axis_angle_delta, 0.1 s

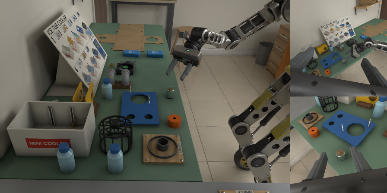R 593 126 91, 49 65 -58, 80 -60 0, 54. L 324 273 410, 86 -41 -29, -50 -75 -43, 110. Base. Camera 729 963 518, -2 -84 -54, -100 0 4

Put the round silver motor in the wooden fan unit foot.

right position: 0.1 0.1 -0.3; rotation: 0.40 0.76 -0.51 0.1
left position: 0.0 0.0 0.0
